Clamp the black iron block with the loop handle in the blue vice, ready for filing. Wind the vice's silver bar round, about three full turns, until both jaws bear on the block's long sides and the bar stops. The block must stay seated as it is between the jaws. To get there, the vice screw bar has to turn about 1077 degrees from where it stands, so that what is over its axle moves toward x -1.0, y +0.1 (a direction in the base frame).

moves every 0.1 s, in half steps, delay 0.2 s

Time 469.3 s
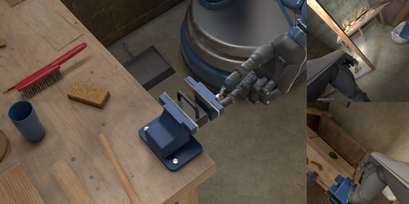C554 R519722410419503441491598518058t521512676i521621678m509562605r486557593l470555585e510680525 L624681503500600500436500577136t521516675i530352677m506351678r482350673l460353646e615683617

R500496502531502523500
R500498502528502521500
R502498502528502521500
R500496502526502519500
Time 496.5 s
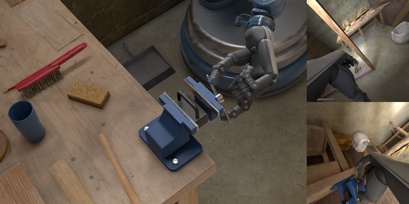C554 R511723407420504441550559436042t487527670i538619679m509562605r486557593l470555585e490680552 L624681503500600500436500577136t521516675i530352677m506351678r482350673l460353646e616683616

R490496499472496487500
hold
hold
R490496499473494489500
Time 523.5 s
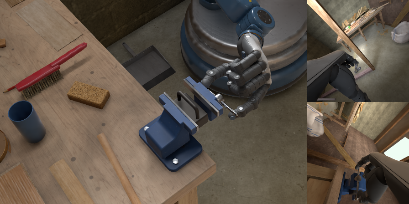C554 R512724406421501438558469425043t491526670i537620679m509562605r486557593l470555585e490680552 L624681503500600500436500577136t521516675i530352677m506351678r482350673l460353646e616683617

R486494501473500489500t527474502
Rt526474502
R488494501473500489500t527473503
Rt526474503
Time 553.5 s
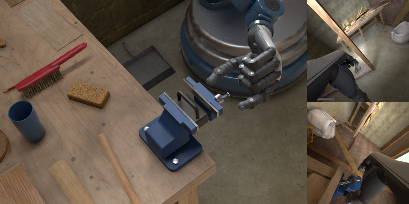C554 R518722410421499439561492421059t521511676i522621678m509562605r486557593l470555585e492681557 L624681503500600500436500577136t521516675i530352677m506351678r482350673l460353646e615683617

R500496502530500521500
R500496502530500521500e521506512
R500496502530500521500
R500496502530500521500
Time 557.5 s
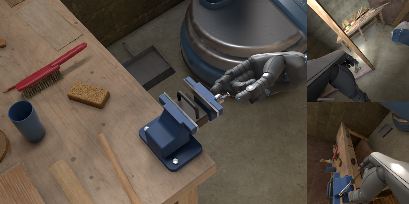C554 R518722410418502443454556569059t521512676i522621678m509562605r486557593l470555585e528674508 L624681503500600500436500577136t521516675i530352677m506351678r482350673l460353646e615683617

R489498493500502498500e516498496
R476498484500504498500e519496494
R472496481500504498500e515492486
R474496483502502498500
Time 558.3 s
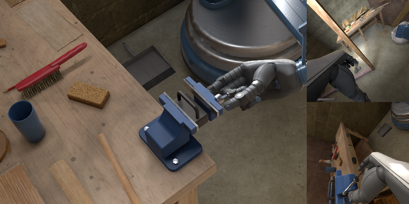C554 R512722405416503446458558570059t521512676i522621678m509562605r486557593l470555585e529673506 L624681503500600501436500577136t521516675i530352677m506351678r482350673l460353646e615683617

R498496504478498484500
R500496502478500484500
R500496502483500488500
R500496502485500490500
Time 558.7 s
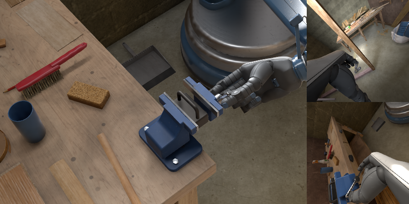C554 R511722404416505445463569562059t521511676i522621678m509562605r486557593l470555585e526675509 L624681503500600501436500577136t521516675i530352677m506351678r482350673l460353646e615683617

R500498502485500490500t505501501i497500500
R500498500483500488500t508501501
R500498500481498488500t511502501
R500498498480498486500t514502501i494501499
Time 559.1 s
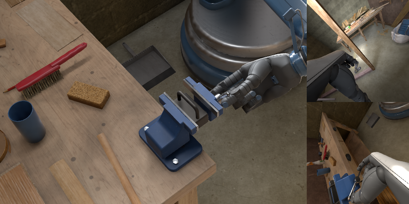C554 R511722405416505445469578555059t513511676i525620679m509562605r486557593l470555585e525676512 L624681503500600501436500577136t521516675i530352677m506351678r482350673l460353646e615683617

R498498500480500486500t512502501i495500499
R500498500480500486500t514502501
R500498498478500484500t518502501i494501499
R500498496476500482500t521502501i493502499
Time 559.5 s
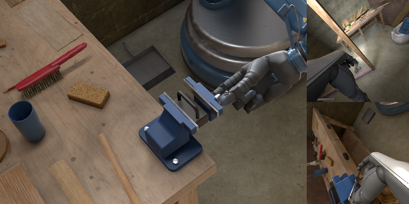C554 R511722405417506445474584548058t512511676i526620679m509562605r486557593l470555585e523677515 L624681503500600500436500577136t521516675i530352677m506351678r482350673l460353646e615683617

R500496496474500481500t524502501i491502499
R496496502476500484500t507501500i498501500
R496496504478498486500t505501500i497501500
R498496502478500486500e478506518
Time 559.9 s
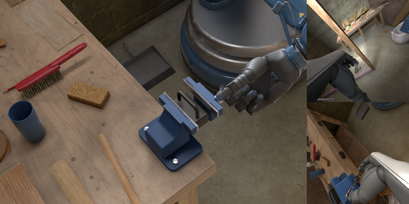C554 R511722404417506444481590539058t523512677i522621678m509562605r486557593l470555585e522678518 L624681503500600501436500577136t521516675i530352677m506351678r482350673l460353646e615683617

R498496502480500486500
R498496500478500486500
R498496498478498484500t514502501i495501499
R498496498476498484500t517502501i493501499
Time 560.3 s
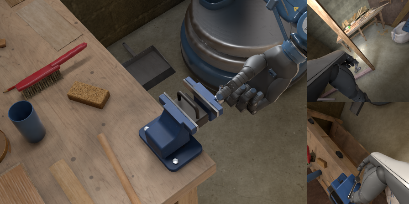C554 R511722404418507444487594531058t515512676i524621678m509562605r486557593l470555585e519680521 L624681503500600500436500577136t521516675i530352677m506351678r482350673l460353646e615683617

R498496498474500485500t520501501i493502499
R500496496474500483500t524501501
R499496494472498481500t527501501
R500496496470498479500t530501501i488502499
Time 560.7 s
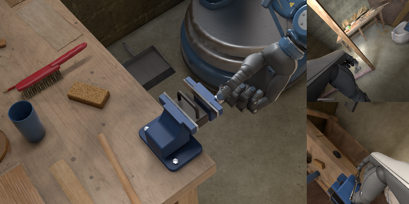C554 R511722405418507443490596525057t510512676i526620678m509562605r486557593l470555585e517680524 L624681503500600500436500577136t521516675i530352677m506351678r482350673l460353646e615683617

R498496496472500481500t533500501
Rt536500501i485503498
R499496494i484503498
Rt538501500i483503497
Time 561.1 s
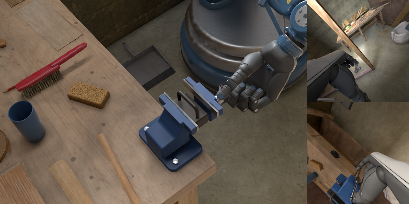C554 R511722405418507443494598521056t507513675i528620679m509562605r486557593l470555585e516681526 L624681503500600500436500577136t521516675i530352677m506351678r482350673l460353646e615683617

Rt539501500i483503497
R499496494474500483500i482503497
Rt539500500i481503498
R498496496472500481500i480503498
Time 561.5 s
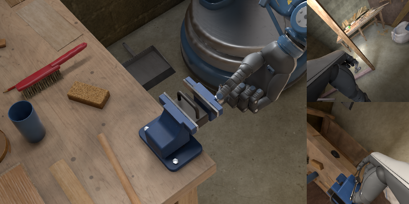C554 R511722405418507443493598521056t509514675i527620678m509562605r486557593l470555585e516681526 L624681503500600500436500577136t521516675i530352677m506351678r482350673l460353646e615683617

Ri479503497
R498496496470500481500i478503497
R498496496470500481500i478503496
R498496496470500479500
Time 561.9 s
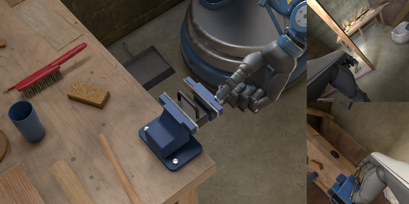C554 R511722405418507443494598520056t510514675i527620679m509562605r486557593l470555585e516681526 L624681503500600500436500577136t521516675i530352677m506351678r482350673l460353646e615683617

hold
R498496496470500481500
R498498496470500479500
R498498496470500479500
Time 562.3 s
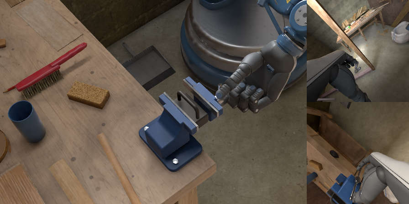C554 R511722405418507443495598518056t510514675i528621679m509562605r486557593l470555585e516681527 L624681503500600501436500577136t521516675i530352677m506351678r482350673l460353646e615683617

R498496496468500479500i477504497
hold
R498496496470500479500i477504496
R496496496468500479500
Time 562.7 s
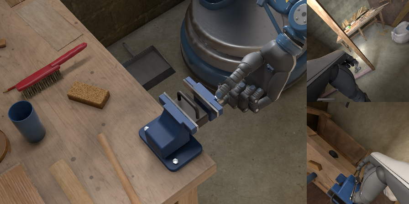C554 R511722405419507442497599516056t509514675i528621679m509562605r486557593l470555585e515681527 L624681503500600500436500577136t521516675i530352677m506351678r482350673l460353646e615683617

R496498496468500479500t539499500
R498496496468500479500e475504531
R498496496467500477500e467502528
R498496496467500477500i477505496e460502524
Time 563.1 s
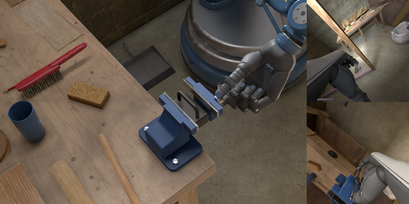C554 R511722405419507442498599515056t509514675i528620678m509562605r486557593l470555585e515681528 L624681503500600501436500577136t521516675i530352677m506351678r482350673l460353646e615683617

hold
R498496496467500477500e469504527
Rt539498500
hold
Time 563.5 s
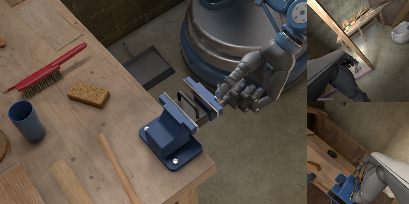C554 R511722405419507442499599513055t509515675i528621678m509562605r486557593l470555585e511681527 L624681503500600501436500577136t521516675i530352677m506351678r482350673l460353646e615683617

R498498496468500479500
hold
hold
R498496496468500479500t539498500
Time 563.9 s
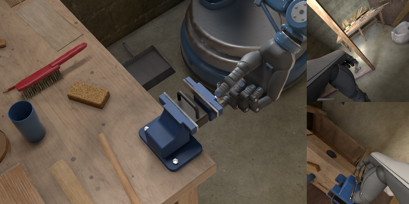C554 R511722405419507442500599512056t509514675i528621678m509562605r486557593l470555585e510681527 L624681503500600500436500577136t521516675i530352677m506351678r482350673l460353646e615683617

Ri477505497
R498496496470500479500
R498496496470500479500
R496496496468500479500t539497500i477506496
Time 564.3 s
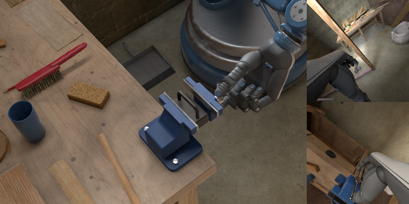C554 R511722405419507442501599511056t509514675i528621679m509562605r486557593l470555585e510681527 L624681503500600501436500577136t521516675i530352677m506351678r482350673l460353646e615683617

hold
hold
R498496496468500479500
hold
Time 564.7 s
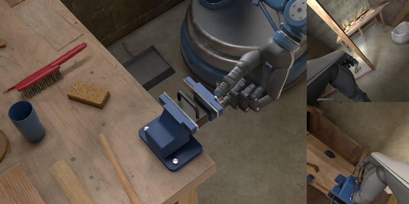C554 R511722405419508442502600509056t509514675i528621679m509562605r486557593l470555585e509681528 L624681503500600501436500577136t521516675i530352677m506351678r482350673l460353646e615683617

hold
R496496496470500481500
R496496496468500479500i477507495
hold
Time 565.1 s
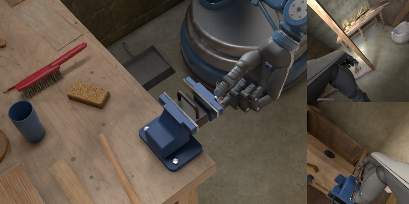C554 R511722405419507442503600508056t509514675i528621679m509562605r486557593l470555585e509681528 L624681503500600501436500577136t521516675i530352677m506351678r482350673l460353646e615683617

hold
R498496496470500479500
Rt539496500
hold
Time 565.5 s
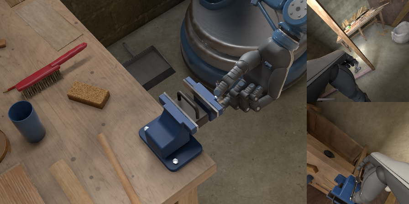C554 R511722405419507441504600506055t509515675i528621678m509562605r486557593l470555585e509681529 L624681503500600500436500577136t521516675i530352677m506351678r482350673l460353646e615683617

R498496496470500479500
hold
Rt539495500
R496496496470500479500
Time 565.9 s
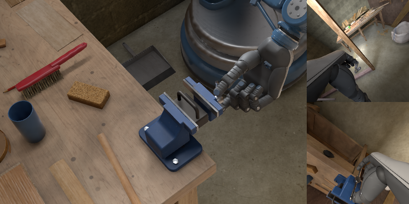C554 R511722405420507441505600505055t509515675i528621678m509562605r486557593l470555585e508681530 L624681503500600500436500577136t521516675i530352677m506351678r482350673l460353646e615683617

hold
hold
R498496496470502479500i476507496
hold
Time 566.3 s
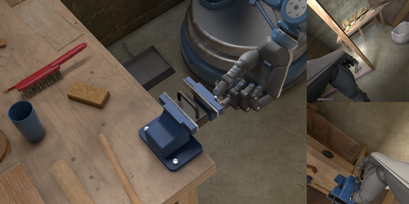C554 R511722405420507441506600504056t509514675i528621678m509562605r486557593l470555585e508681530 L624681503500600501436500577136t521516675i530352677m506351678r482350673l460353646e615683617

Rt539495500
R498496496470500479500i476507496
hold
hold
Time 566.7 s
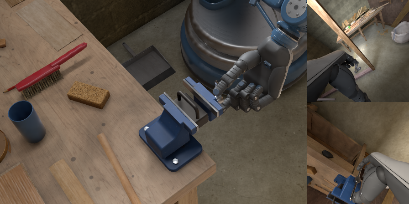C554 R511722405419507441507600503056t509514675i528621678m509562605r486557593l470555585e508681530 L624681503500600500436500577136t521516675i530352677m506351678r482350673l460353646e615683617

R496496496470500481500i476508496
R496496496470500479500t539494500
hold
R496496496470500481500
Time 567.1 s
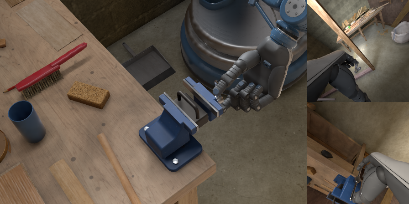C554 R511722405420507441508600501056t509514675i527621679m509562605r486557593l470555585e508681531 L624681503500600501436500577136t521516675i530352677m506351678r482350673l460353646e615683617

hold
R496496496470500481500
R496496496470502481500
R496496496470502479500
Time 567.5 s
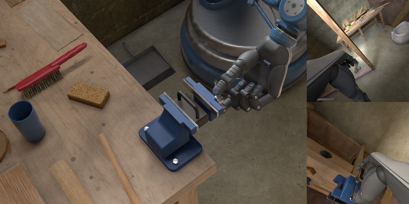C554 R511722405420507441509600500056t509514675i527621679m509562605r486557593l470555585e507681532 L624681503500600501436500577136t521516675i530352677m506351678r482350673l460353646e615683617

hold
R496496496470500481500
hold
R496496496470500481500i476509495
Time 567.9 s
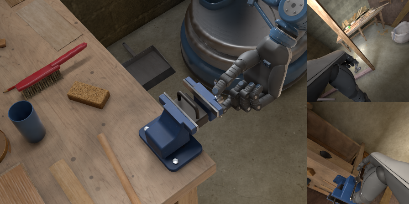C554 R511722405420507441510600499056t509514675i527621679m509562605r486557593l470555585e507682532 L624681503500600501436500577136t521516675i530352677m506351678r482350673l460353646e615683617

R496496496470500481500
R496494496470500481500
R496496496470500481500
R496496496470500479500
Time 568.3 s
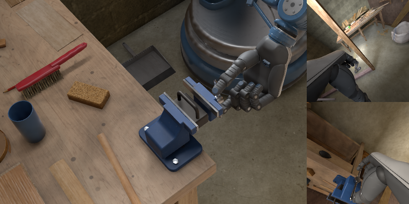C554 R511723405420507441510599498056t509514675i527621679m509562605r486557593l470555585e507682532 L624681503500600500436500577136t521516675i530352677m506351678r482350673l460353646e615683617

Rt539493500
hold
hold
R496494496470502481500
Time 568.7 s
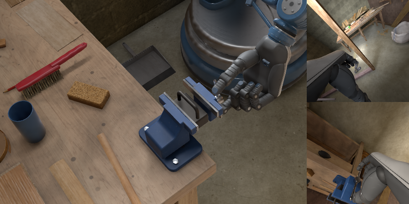C554 R511723405420507440511599497056t509514675i527621679m509562605r486557593l470555585e507682533 L624681503500600501436500577136t521516675i530352677m506351678r482350673l460353646e615683617

R496494496470502479500
R496494496470500479500
R496496496470500479500
R496494496470500479500
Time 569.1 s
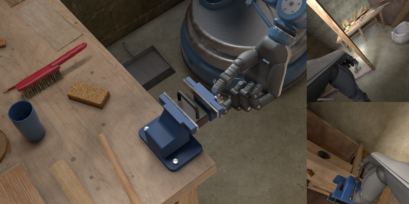C554 R511722405420507441512599496056t509514675i527621679m509562605r486557593l470555585e507682533 L624681503500600501436500577136t521516675i530352677m506351678r482350673l460353646e615683617

R496494496468500479500
R496496496467500477500
Ri476509495
R496494496468502479500t539493500
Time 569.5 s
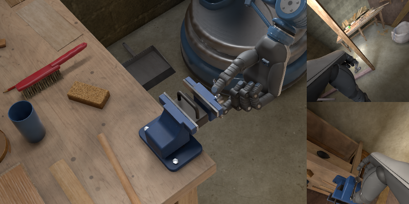C554 R511723405420507440513599494056t508514675i527621679m509562605r486557593l470555585e506682534 L624681503500600501436500577136t521516675i530352677m506351678r482350673l460353646e615683617

R496494496467502477500
R496494496467500477500
R496496496467500477500
R496496496467500477500i476510496
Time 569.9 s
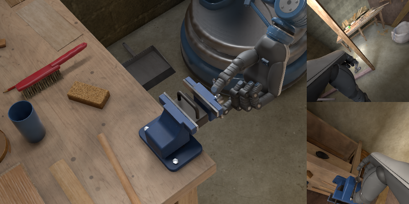C554 R511723405420507440515599492056t508515675i527621678m509562605r486557593l470555585e506682535 L624681503500600501436500577136t521516675i530352677m506351678r482350673l460353646e615683617

R496494496467500477500
R496494496467500477500t540492500
R496496496465502478500i476510495
R496496496465502478500
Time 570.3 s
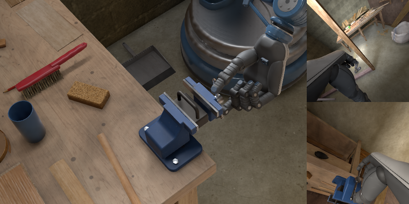C554 R511723405421507440516598491055t507515675i527621679m509562605r486557593l470555585e505682536 L624681503500600500436500577136t521516675i530352677m506351678r482350673l460353646e615683617

R496494496465500478500
R494494497465500478500t540492500
hold
R496494496465502478500t540492500
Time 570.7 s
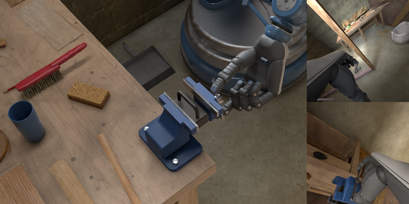C554 R511723405421507440518598489056t507514675i527621679m509562605r486557593l470555585e505682536 L624681503500600501436500577136t521516675i530352677m506351678r482350673l460353646e615683617

Ri476511494
hold
R496494496466500480500
hold
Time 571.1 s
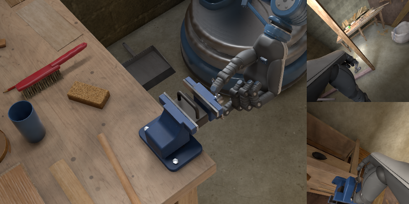C554 R511723405420507440519597487055t506515675i527621678m509562605r486557593l470555585e505682537 L624681503500600501436500577136t521516675i530352677m506351678r482350673l460353646e615683617

R496494496467500477500t540492500
R496494496467502477500
hold
R496494496467502477500i476511496
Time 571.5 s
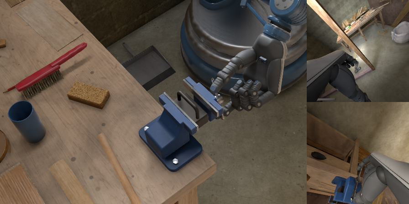C554 R511723405421507439520597485055t506515675i527621678m509562605r486557593l470555585e504682538 L624681503500600500436500577136t521516675i530352677m506351678r482350673l460353646e615683617

Rt539491501
R496494498468500479500
R496494496468500479500
Rt540490501
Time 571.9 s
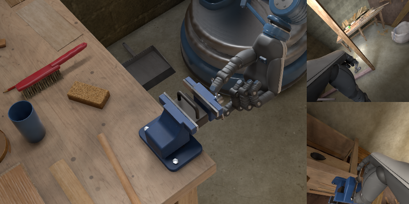C554 R511723405421507440521597484055t506515675i527621679m509562605r486557593l470555585e504682538 L624681503500600501436500577136t521516675i530352677m506351678r482350673l460353646e615683617

R496494496468502479500
hold
R496494496468500479500t540490500
R496494496467500477500i476510495
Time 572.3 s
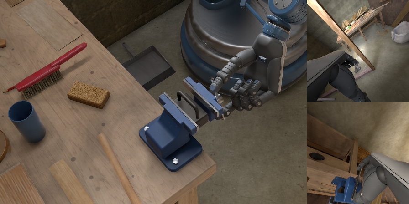C554 R511723405421507440522596483055t506515675i527621679m509562605r486557593l470555585e504682539 L624681503500600501436500577136t521516675i530352677m506351678r482350673l460353646e615683617

hold
R496494496468502479500t540490500
hold
R496494496468500479500
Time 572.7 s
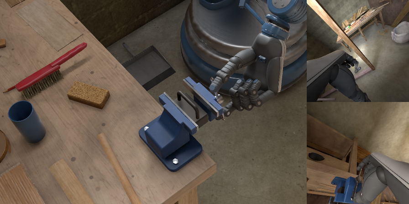C554 R511723405421507439523596482055t506515675i527621679m509562605r486557593l470555585e503682539 L624681503500600501436500577136t521516675i530352677m506351678r482350673l460353646e615683617

R496494496468500479500
R496494496468502479500
R496494496468502479500
R496494496468502479500
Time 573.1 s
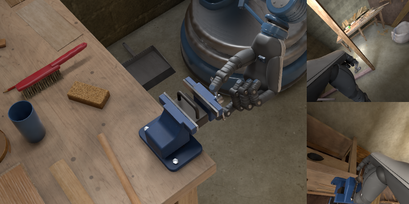C554 R511723405421507439524595481055t506515675i527621679m509562605r486557593l470555585e503682540 L624681503500600500436500577136t521516675i530352677m506351678r482350673l460353646e615683617

R496494496468502479500
R496494496468502479500
Rt540490501
R496494496468500479500i476511495
